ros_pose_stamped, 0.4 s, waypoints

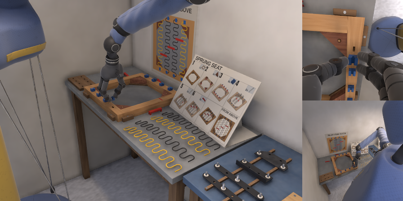R 397 -288 100, 6 14 -99, -93 37 0, 16, tips 0 -20 176, 15 19 178, -15 19 178. Base. Camera -542 -1128 696, 75 49 -45, 55 -84 0
pose: {position: {x: 0.3972, y: -0.2883, z: 0.1005}, orientation: {x: -0.560, y: 0.825, z: 0.041, w: 0.061}}
gripper: {position: 0.0162}
thumb: {thumb_x: 0.0000, thumb_y: -0.0199, thumb_z: 0.1759}
index: {index_x: 0.0152, index_y: 0.0190, index_z: 0.1777}
middle: {middle_x: -0.0152, middle_y: 0.0187, middle_z: 0.1777}
base: {forward: 0.0000, left: 0.0000, turn_left: 0.000}

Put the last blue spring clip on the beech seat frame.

pose: {position: {x: 0.3949, y: -0.2976, z: 0.0792}, orientation: {x: -0.560, y: 0.826, z: 0.040, w: 0.061}}
gripper: {position: 0.0014}
thumb: {thumb_x: 0.0000, thumb_y: -0.0151, thumb_z: 0.1741}
index: {index_x: 0.0152, index_y: 0.0151, index_z: 0.1766}
middle: {middle_x: -0.0152, middle_y: 0.0154, middle_z: 0.1765}
base: {forward: 0.0000, left: 0.0000, turn_left: -0.001}
